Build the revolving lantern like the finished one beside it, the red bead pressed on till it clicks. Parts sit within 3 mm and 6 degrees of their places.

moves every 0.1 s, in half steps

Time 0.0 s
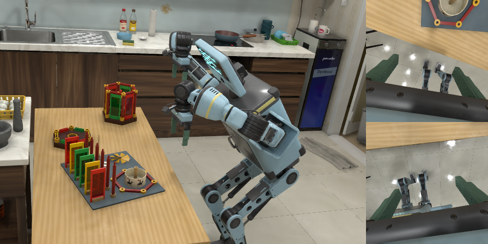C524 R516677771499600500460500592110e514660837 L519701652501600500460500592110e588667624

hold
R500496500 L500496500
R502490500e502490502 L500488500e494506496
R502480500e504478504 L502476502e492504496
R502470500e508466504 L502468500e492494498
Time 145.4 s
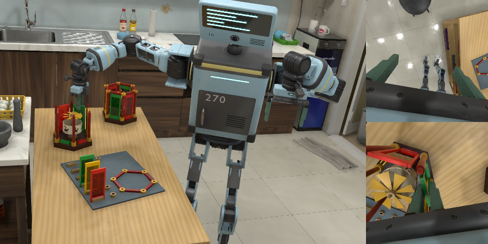C524 R395720750500600500524500597012e454644795 L606646592500600500401500516110e659625638

R500458500e508494508
R500450498
R505452482500496500500
R512458459500492500500
R519468433500486500500
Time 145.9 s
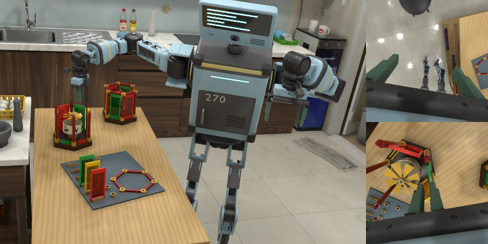C524 R397707746500600500521500598012e454640795 L606646592500600500401500516110e659625638

R522476413500482500514e473498471
R525482403500482500500e464504462
R527488401500482500500e462502456
R527492403500480500500e462504452
R527494403500480500500e462510448
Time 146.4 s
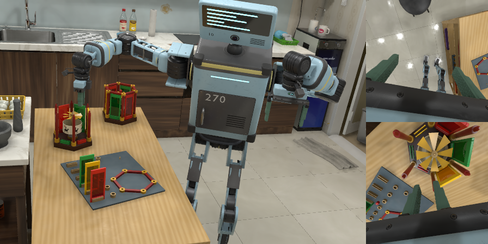C524 R403703721499600500504500600026e445640784 L606646592500600500401500516110e659625638

R527496401500480500500
R525498401500480500500
R525502401500480500500
R527502401498482500500
R527502403500482500500
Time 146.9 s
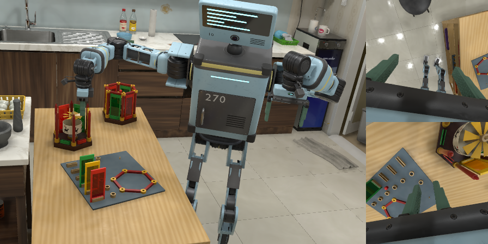C524 R409702696499600500487500599026e435643766 L606646592500600500401500516110e659625638

R527502403500480500500
R527506401500480500500
R525508401498480500500
R525510403500480500500
R527510403500482500500
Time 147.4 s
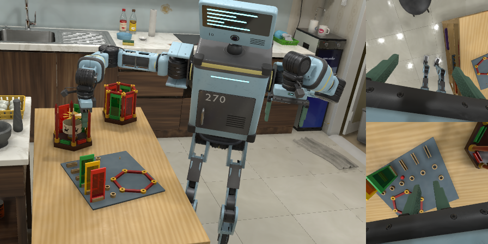C524 R417704667499600500467499594026e429647742 L606646592500600500401500516110e659624638

R527512401500482500500
R525514403498480500500e504510408
R528520405498480500500e510510407
R526522407498482500500
R522530421500486500500
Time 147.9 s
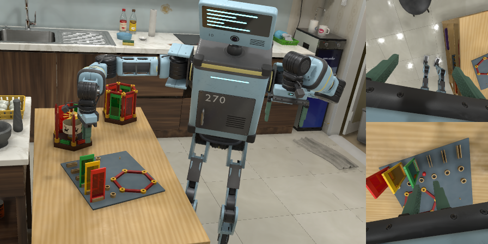C524 R424708640500600500451500587026e431652716 L606646592500600500401500516110e659625638

R515536441500488502500
R508532468
R504528490
R500516500
hold
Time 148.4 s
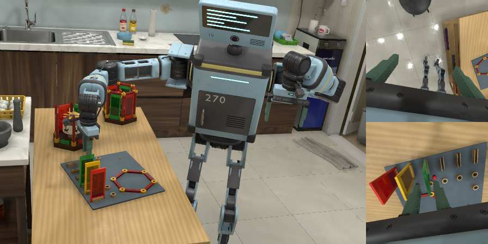C524 R427716632499600500446499584026e434655708 L606646592500600500401500516110e659625638

R500500500
hold
R500502500
R498508500
R498516500500498498500
R500526500
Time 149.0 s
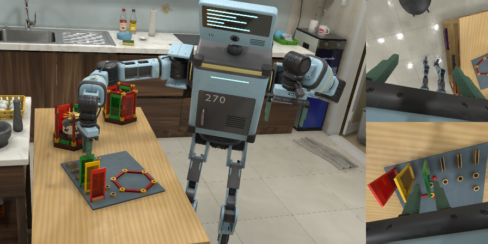C524 R426717632499600500446500584026e434656708 L606646592500600500401500516110e659625638

R502532500
R500528500
R500520502
R500512502
hold
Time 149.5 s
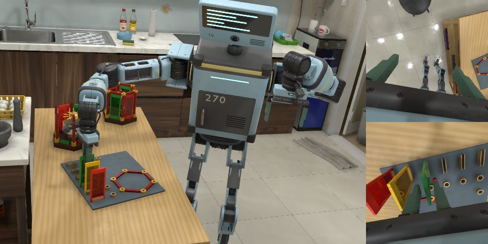C524 R427724632500600500446500584026e434658707 L606646592500600500401500516110e659625638

hold
R500500498500500500474
hold
hold
hold
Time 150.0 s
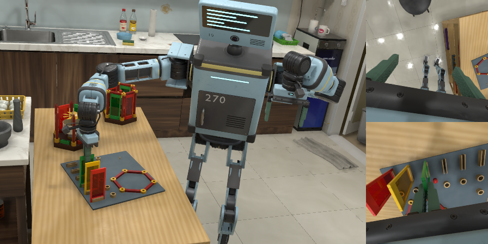C524 R426724632500600500446500584005e434658707 L606646592500600500401500516110e659625638

hold
hold
R500486500
R500472502
R498458506500502500500
R493450512500504500500
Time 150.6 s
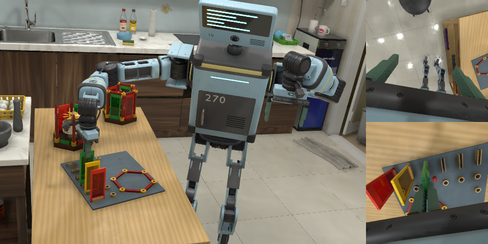C524 R426719632499600500446500584005e434656708 L606646592500600500401500516110e659625638

R484442533500510500500
R472436553500516500500
R465436570502520500500
R464440576502522500500
R460446578500522500500
